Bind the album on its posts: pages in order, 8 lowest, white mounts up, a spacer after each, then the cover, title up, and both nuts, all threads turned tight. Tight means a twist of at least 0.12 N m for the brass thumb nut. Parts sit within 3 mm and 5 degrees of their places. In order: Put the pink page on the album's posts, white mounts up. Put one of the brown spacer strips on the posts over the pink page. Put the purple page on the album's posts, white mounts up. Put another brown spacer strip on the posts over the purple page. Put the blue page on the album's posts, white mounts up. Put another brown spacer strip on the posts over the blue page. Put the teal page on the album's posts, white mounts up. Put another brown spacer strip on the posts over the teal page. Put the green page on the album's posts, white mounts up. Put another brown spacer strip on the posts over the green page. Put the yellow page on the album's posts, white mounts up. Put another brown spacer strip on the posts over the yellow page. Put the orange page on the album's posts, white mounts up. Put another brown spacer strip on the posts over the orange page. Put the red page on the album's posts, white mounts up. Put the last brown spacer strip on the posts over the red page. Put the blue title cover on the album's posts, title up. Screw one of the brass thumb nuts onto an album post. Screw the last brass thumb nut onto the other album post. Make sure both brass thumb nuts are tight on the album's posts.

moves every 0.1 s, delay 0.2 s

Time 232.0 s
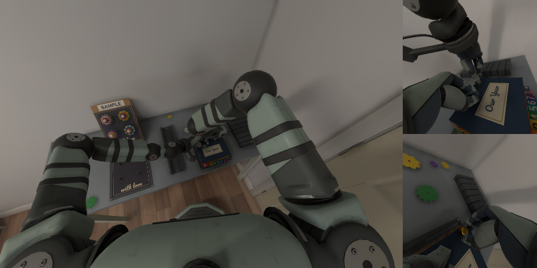C558 R519654345499600500582501557008t507527604i520548606m505547605r492536546e527551309 L505655332560580503464531412000t513465604i520459605m506459604r491465550e409588294 E494557

R501498498500528500500t510522492e487515497
R501498498500513500500t511517494i497488495m500492496
Rt511516495i497489495m500493497 Lm499501500
Rt511517494i496488495
Rt510520493i495487494m499492496 Lm499501500
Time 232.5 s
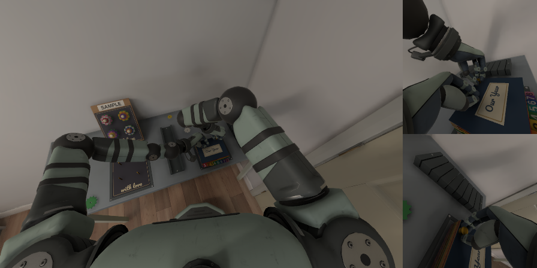C558 R519655345500600500600500508007t507527604i522547605m506547605r492536546e520561308 L505655332560580503464531412000t513465604i520459605m506459604r491465550e409588293 E494557

Rt510522491i495485493m499491495 L500504499m500501500
Rt509524491i496484493
R501498501i498484493m499491496
Rm499492496
Rt506523491m499494497
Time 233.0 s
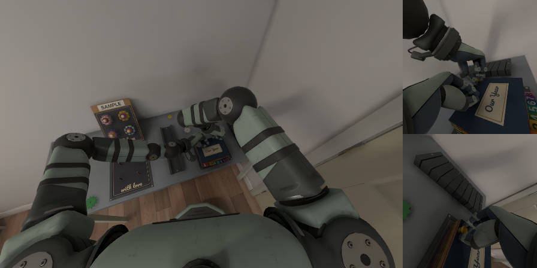C558 R519655345500600500600500508009t511526604i518549606m506546605r492536546e520561308 L505655333560580503464531412000t513465604i520459605m505459604r491465550e409588294 E494557

Rt505518494i495487495m500498500
Rm500500501
R502497499t504516495
Rt502507498i498494498m500499499
Rt500499500i502499499
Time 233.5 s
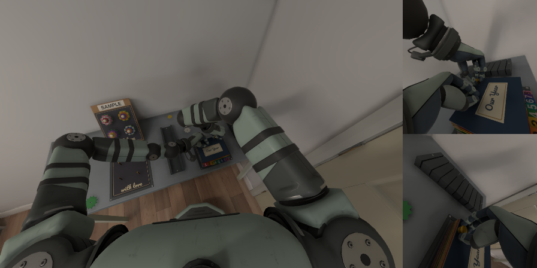C558 R519654345500600500600500508008t513526604i522549606m505545605r492536546e520561308 L505655333560580503464531412000t513465604i520459605m505458605r491465550e409588294 E494557

R501497500m500500499
Ri501500499
Rt501500500m500501500
R501498499500498500500t501499499i500502500m500502499
R501499499500486500500t501495500i500507500m500508500r500499502
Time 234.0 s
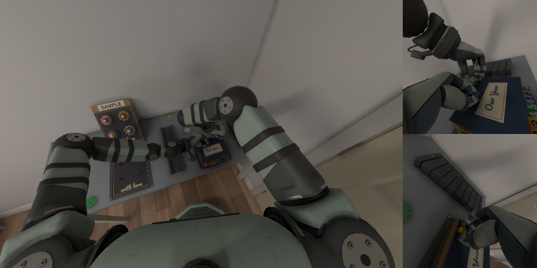C558 R519654345500600500600500508012t512523605i524550605m505545605r492536546e520561308 L505655333560580503464531412000t513465604i520459605m505458605r491465550e409588294 E494557

R501499499500470501500t500492499i499510500m500515500r500498505
R500499499500459501500t500495500i498507500m500512501r500498506
R500499499500453501500t500499500i497504500m500506501r500498505
R501499499500452500500t500502500i497501500r500500504
R501499500500453501500i498500500r500500503
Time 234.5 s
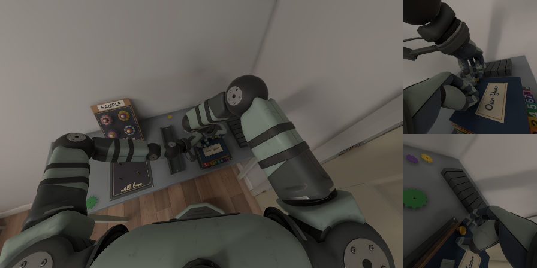C558 R519653346500600500586500551029t513517604i523559605m505559605r492534552e524554308 L505655333560580503464531412000t513465604i520459605m505458605r491465550e409588294 E494557

R501499500500457501500
R500499500501461501500t500501500
R500499500501465500500
R500499500500467500500
R500499500500469500500
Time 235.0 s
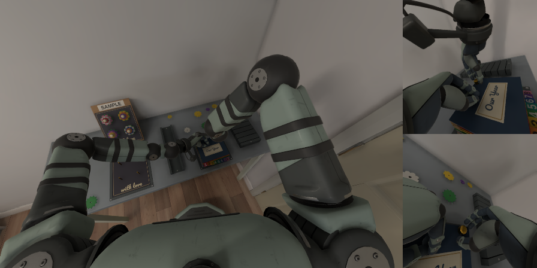C558 R519653346499600500525500597027t513519604i520559605m505559605r492534555e533543308 L505655333560580503464531412000t513465604i520459605m505458605r491465550e409588294 E494557

R500499500500470501500
R501499500500470500500
R501499500500470500500
R500499499500470500500
R499499499500469501500
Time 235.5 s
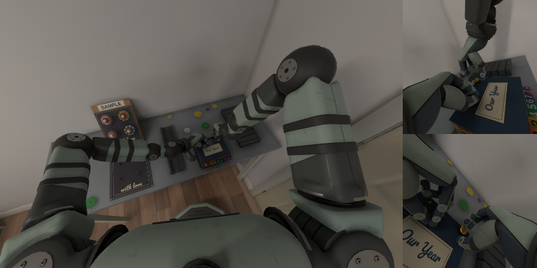C558 R519653346500600499471501596027t513519604i520559605m505559605r492534555e547539309 L505655333560580503464531412000t513465604i520459605m505458605r491465550e409588294 E494557

R499499499500467501500
R499499500500466500500
R499499500500463500500
R499500500500460501500
R500500499500458501500
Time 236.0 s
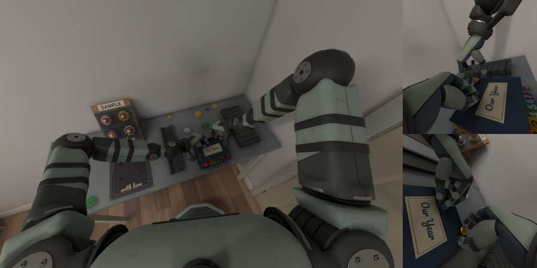C558 R519653346500600499423501564027t513519604i520559605m505559605r492534555e557541309 L505655333560580503464531412000t513465604i520459605m505458605r491465550e409588294 E494557

R500500499500456500500
R500500499500452500500
R499501499500448500500
R500501498500447500500
R500501498500448500500
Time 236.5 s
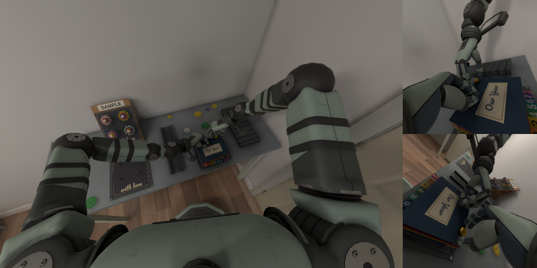C558 R519653346501600500401500488027t513519604i520559605m505559605r492534555e556549312 L505655333560580503464531412000t513465604i520459605m505458605r491465550e409588294 E494557

R500500499500447501500
R500500499500446500500
R501500499500447500500e481539501
R501500499500448500500
R501500498500448500500
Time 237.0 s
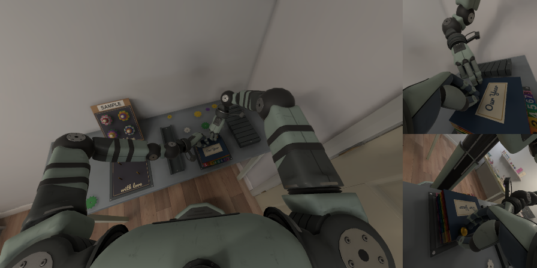C558 R519653346500600500454501411027t513519604i520559605m505559605r492534555e548568316 L505655333560580503464531412000t513465604i520459605m505458605r491465550e409588294 E494557

R500500498501447500500
R501500498500455500500
R501500499500466500500
R501500499500481500500
hold
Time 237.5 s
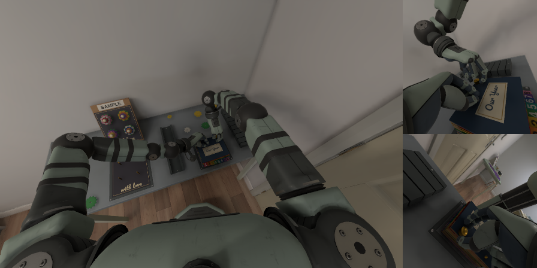C558 R519653346500600500539500408027t513519604i520559605m505559605r492534555e535579314 L505654333560580503464531412000t513465604i520459605m505458605r491465550e409588294 E494557

R501499498
hold
Ri500499500m500499500
R501500498t500504500i500495500m500495500
R501501498
R501501498501500499500t500504500i500495500m500495500
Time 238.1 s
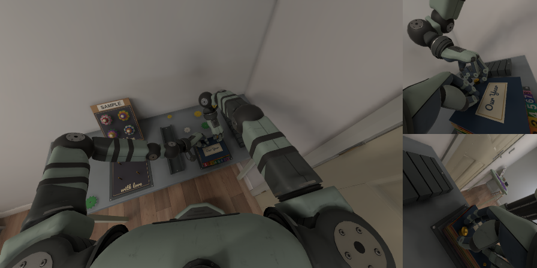C558 R519653346500600500549500413026t513519604i520559605m505558605r492534555e533580313 L505654333560580503464531412000t513465604i520459605m505458605r491465550e409588294 E494557

R501501498t500504500i500495500m500495500
Ri500495500m500495500
R500500498500501500500t500504500i500495500m500495500
R500500498500504500500t499499500i500494500m500499500
R501500498500509500500t500503499i499498499m500498499
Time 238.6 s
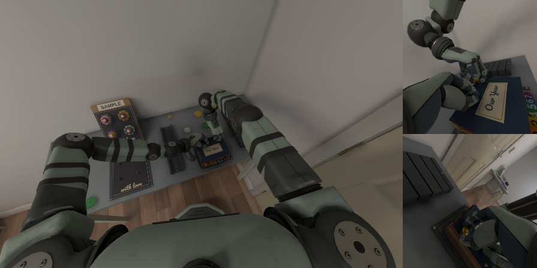C558 R519654346501600501549500413014t513524604i520551606m505551606r492534555e532580313 L505654333560580503464531412000t513465604i520459605m505458605r491465550e409588294 E494557

R501500498500523500500t501514495i498494497m500493496r500500499
R501500499500539500500t502524491i498491495m500489494r500500497
R501500499500551500500t502519494i498492497m500491496
R501499499500555500500t504518494
R500499499500556500500t506520493i498491497m499489495r500500498
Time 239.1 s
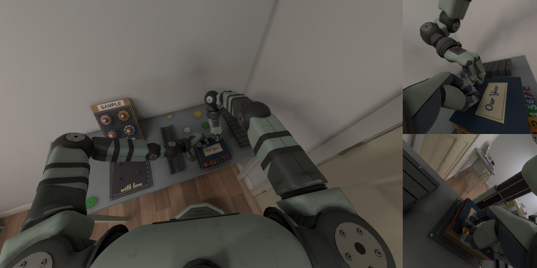C558 R519654346501600500509500400010t511526604i520549605m506550605r492534553e537578314 L505654333560580503464531412000t513465604i520459605m505458605r491465550e409588294 E494557

R500500499500556500500t507523491i498490496m498488494r500500498
R500500499500556499500t507525489i498488495m498486493r500500498
R501499499500557499500t507525490r500500498
R501499500500557500500m500487494r500500498
R501500500500555500500t507524490m500487494r500501498
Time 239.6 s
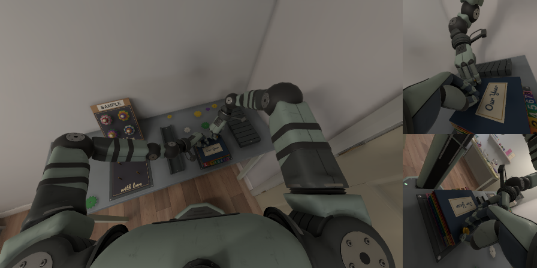C558 R519654346502600499420501439010t511527604i520548605m505550605r492534550e550564315 L505654333560580503464531412000t513465604i520459605m505458605r491465550e409588294 E494557

R501500500500553500500
R501500499500552499500
R501500500501543499500m498486493r500501499
R501500500501531499500
R500500500500518500500
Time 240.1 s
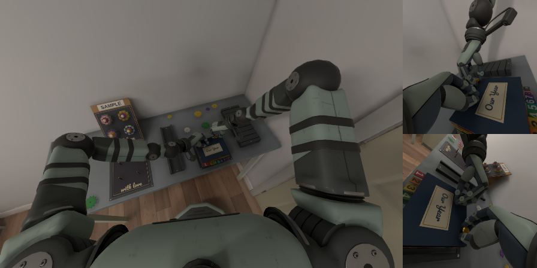C558 R519654346500600498405501531010t512527604i521548605m506550605r492535548e557547312 L505654333560580503464531412000t513465604i520459605m505458605r491465550e409588294 E494557

R500499501500507500500t505522491i497491496m500488494r500501499
Rt505524490i497489496m500487494 Lm500503499
hold
hold
R500500500500508500500t503524490
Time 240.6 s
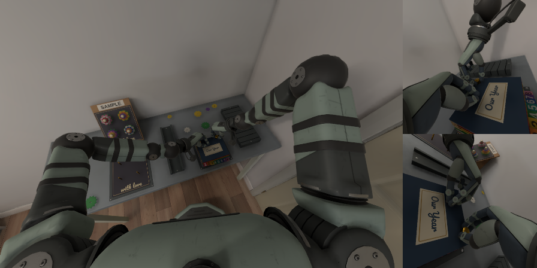C558 R519654346500600498414501552009t515527604i520548605m504549605r492536547e557544311 L505654333560580503464531412000t513465604i520459605m505458605r491465550e409588294 E494557

R500500500500517500500
R500500500500525500500
R500500500500531499500t501520492i498491496m501490495
R500500499500532499500t501522490i498490495m501489494
R501500499500531500500t501524490i497489495m501488494
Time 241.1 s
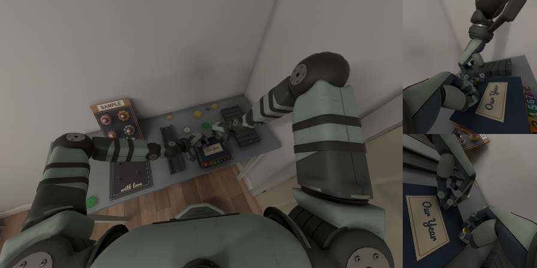C558 R519654346499600498431501573008t515527604i520548605m503549605r492536547e556543310 L505654333560580503464531412000t513465604i520459605m506457605r491465550e409588294 E494557

R501500499500531500500t502521491i497491496m501489495
R501499499500531500500t501516494i498493497m501491496
R501500499500531499500t502519493i499492497m500490495
R501500499500531499500t502517493i499492497m500490495
R501500499500532500500t503518493
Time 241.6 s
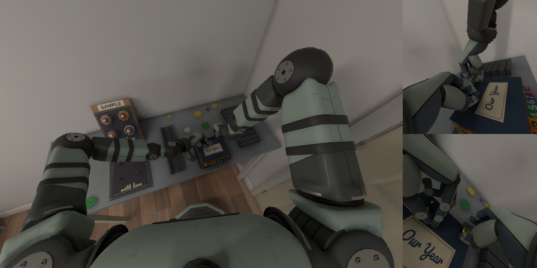C558 R519654346499600499480500598010t513527604i520549605m505550605r492536547e547540309 L505654333560580503464531412000t513465604i520459605m506457605r491465550e409588294 E494557

R501500499500533500500t503520492i498491496m499488494
R501500499499536500500t504523491i498490496m499486494
R500500499500539500500t505524490m499486493
R501500500500544500500t506524490
R500500499500548500500m498485493
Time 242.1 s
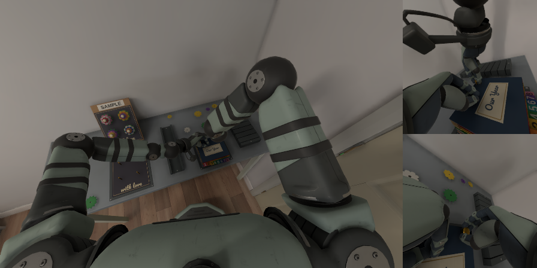C558 R519654346499600499539501592010t511527604i521547604m506551605r492536547e533544308 L505654333560580503464531412000t513465604i520459605m506458605r491465550e409588294 E494557

R500500499500552500500
R500500499500552499500
R500500498500544500500t509525490m496485493
R500501498500532500500
R501501498499518501500
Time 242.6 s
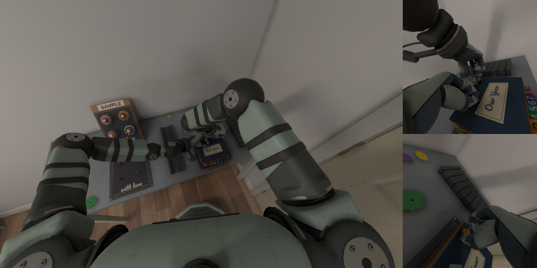C558 R519654346500600501596500529009t510527604i521546604m509552606r492536547e522555308 L505654333560580503464531412000t513465604i520459605m506458605r491465550e409588294 E494557

Rt508523490m498483492
hold
Rt504524490i497489496m501483492
R501500498500499500500t500517493i498492497m503488494
R501499499t498505499i499497499m501497499
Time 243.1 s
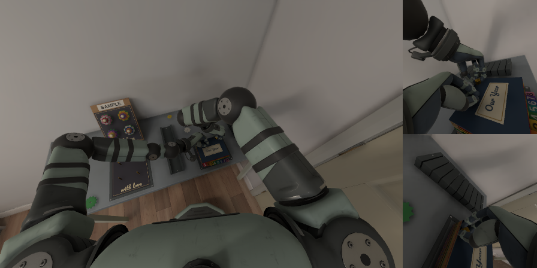C558 R519654346499600501600501507005t518530603i521547604m500548605r492536547e520561308 L505654333560580503464531412000t513465604i520459605m505459605r491465550e409588294 E494557

Rt496499500i500499499m498501500
R501498500t497499500i500500499m499502500
Rt498499500i500500499m499502500
R501499499500499500500t498499500i499500500m499501500
R501499499500496500500t498497500i500502500m499503500
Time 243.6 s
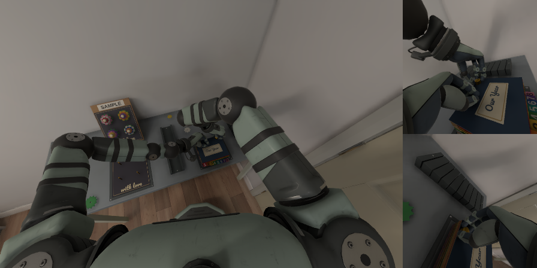C558 R519654346499600501600501507010t518527604i521549605m502551606r492536547e520561308 L505654333560580503464531412000t513465604i520459605m505459605r491465550e409588294 E494557

R501499499500482500500t497493500i500508500m500507500r500499502
R501499499500468500500t496492500i499511500m502507500r500498505e512482502
R502499499500457501500t497495501i499508501r500498506
R501499500500452501500i499503501m503502500r500498505
R501499500501452501500t499500500r500499504
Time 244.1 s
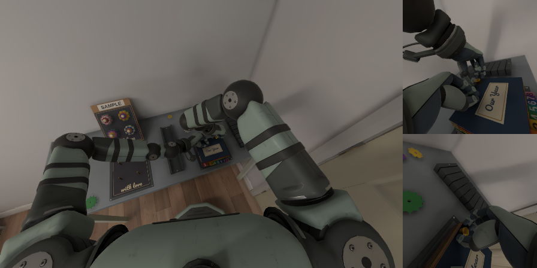C558 R519654346499600500592500538025t515520604i521558605m502558606r492535550e522557308 L505655333560580503464531412000t513465604i520459605m506459605r491465550e409588294 E494557

R501499499501454501500m502500500
R501499499500458500500
R501499500500463500500t499500500
R501499500500466501500
R501498500500467501500r500500501
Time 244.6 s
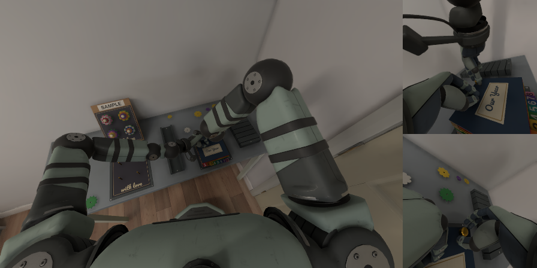C558 R519654346499600499535501594027t513520604i520559606m505559606r492533555e532545309 L505655333560580503464531412000t513465604i520459605m505459605r491465550e409588294 E494557

R501499499500469500500
R500499499501470500500
R500499499500470500500
R500499500500470500500
R500499500500469501500
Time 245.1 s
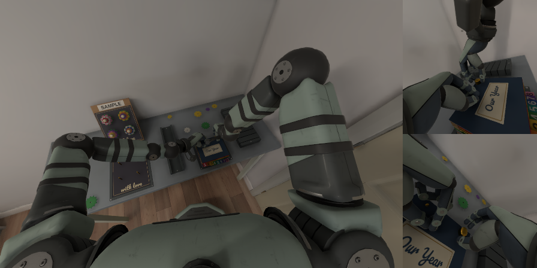C558 R519654346499600499479500598027t513519604i520559606m505559606r492533556e545540309 L505655333560580503464531412000t513465604i520459605m505459605r491465550e409588294 E494557

R500500499500468501500
R500499499500467500500
R499499499500466500500
R499499499500463501500
R500500499500460501500
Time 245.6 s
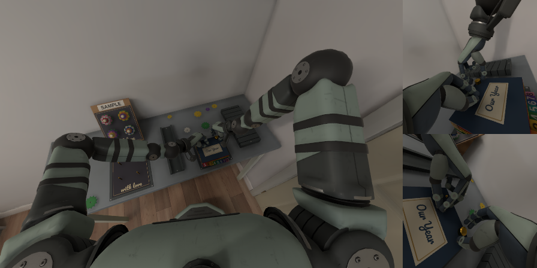C558 R519653346500600499430501571027t513519604i520559606m505559606r492533556e556541310 L505655333560580503464531412000t513465604i520459605m505459605r491465550e409588294 E494557

R500500499500457500500
R500500499500455500500
R500500498500451500500
R500501498500448501500
R500501498500447500500
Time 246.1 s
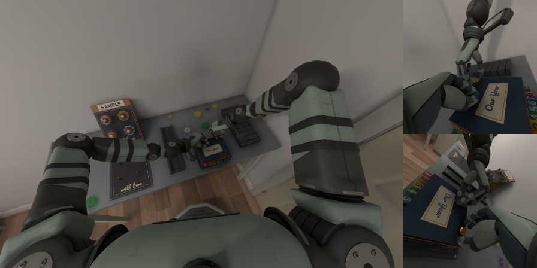C558 R519653346501600499400501503027t513519604i520559606m505559606r492533556e557548312 L505655333560580503464531412000t513465604i520459605m505459605r491465550e409588294 E494557

R500500498500448500500
R500500498500447500500
R501500498500447500500
R502500498500447500500e480534500
R501500498500448500500
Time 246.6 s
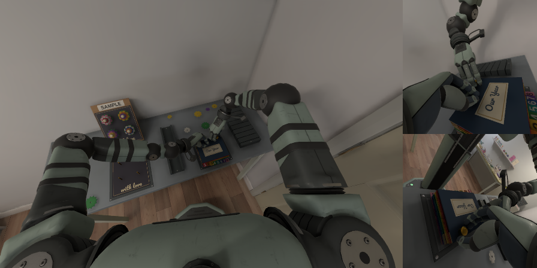C558 R519654345501600500441501420027t513519604i520559606m505559606r492533556e549564315 L505655333560580503464531412000t513465604i520459605m505459605r491465550e409588294 E494557

R501500498500447500500
R501500498500448500500
R501500498500457500500
R500500498500469500500
R501500498500484500500
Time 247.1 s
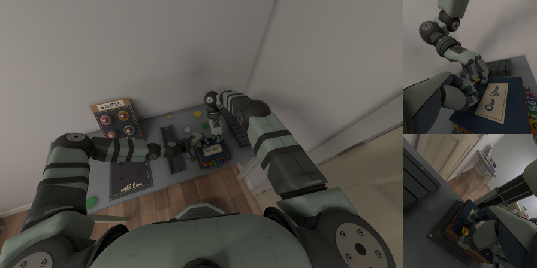C558 R519654345501600501530500405027t513519604i520559606m505559606r492533556e537577314 L505654333560580503464531412000t513465604i520459605m506459605r491465550e409588294 E494557

hold
hold
hold
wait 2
R501500498501500500500
hold
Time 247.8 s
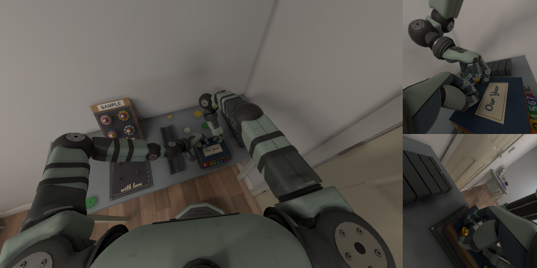C558 R519654345501600500549500413027t513519604i520559606m505559606r492533556e532579313 L505654333560580503464531412000t513465604i520459605m506459605r491465550e409588294 E494557

R500500498
Rm500501500
hold
R501500498t500502500i500497500m500498500
Rt500505500i500494500m500495500
Ri500494500
R500501499499500501500t500505500i500493500m500495500
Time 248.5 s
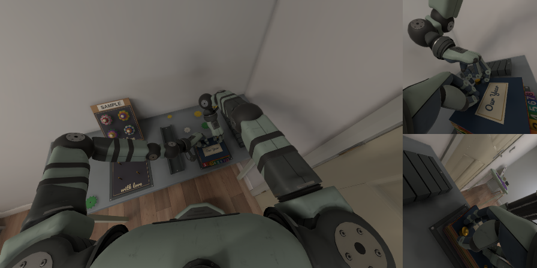C558 R519654345501600501549501413026t513520604i520559606m505559605r492533556e532578313 L505654333560580503464531412000t513465604i520459605m506459605r491465550e409588294 E494557

Rt500499500i500493500m500495500
R501501499i500493500m500495500
Ri499492499m500495500
R501501499500502500500i499491499m500495500
R501501499500506500500i499496499
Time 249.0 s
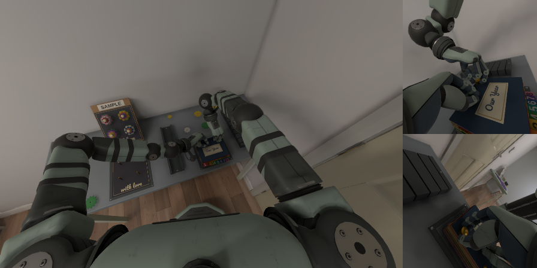C558 R519654345500600500549500413016t513522605i521550606m505551605r492533556e532579313 L505654333560580503464531412000t513465604i520459605m506459605r491465550e409588294 E494557

R500502500500522500500t501512497i498493497m500496497r500500499
R500501500500538500500t502523493i497489495m499492495r500500497
R501501500500549500500t504530488i497486493m499488493
R501501499501554500500t505528489
R500501499501555500500t508528489i496487494m499486493r500500498
